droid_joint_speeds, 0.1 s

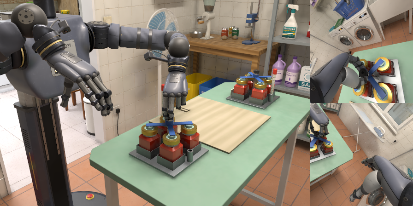R joints 77 59 -48 120 -103 91 -145, 489 -225 287, 1 0 -100, 94 34 1, 96, tips 15 -12 123, 21 106 124, 4 106 125, -13 107 122, -28 104 102. L joints 81 43 -78 103 89 -60 -6, 529 83 156, 0 0 -100, -44 90 0, 22, tips 17 -28 124, 24 -65 125, 6 -64 125, -10 -43 56, -22 -41 51. Torso joints 690. Base. Camera 990 -634 557, -54 74 -39, 81 59 -1

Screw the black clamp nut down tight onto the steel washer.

[-0.01, 0.01, 0.00, 0.00, 0.00, -0.01, -0.01, 0.00, 0.000, 0.000, 0.000, 0.000, 0.000, 0.000, 0.000, 0.000, 0.000, 0.000, 0.000, 0.000, 0.000, 0.000, 0.000, -0.05, -0.40, 0.18, -0.86, 1.07, -0.81, -2.30, 0.93, 0.000, 0.000, 0.000, 0.000, 0.000, 0.000, 0.000, 0.000, 0.000, 0.000, 0.000, 0.000, 0.000, 0.000, 0.000, 0.001, 0.000, 0.000, 0.00]
